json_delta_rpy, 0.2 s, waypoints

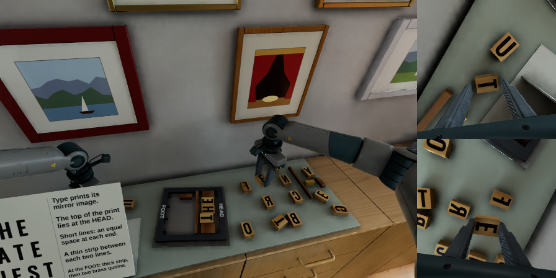R 643 -349 88, 0 0 -100, 97 22 0, 49. L 664 294 58, 0 0 -100, -74 -67 0, 61. Base. Camera 165 -18 720, 77 -16 -62, -20 -98 0

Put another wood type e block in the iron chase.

{"right": {"position": {"x": -3.3, "y": 122.4, "z": -0.3}, "rotation": {"roll": 0.1, "pitch": 0.1, "yaw": 25.0}, "grip": 0.32}, "left": {"position": {"x": 0.2, "y": 0.7, "z": -0.3}, "rotation": {"roll": 0.0, "pitch": 0.0, "yaw": 0.1}}, "base": {"forward": 0.2, "left": 0.0, "turn_left": 0.0}}
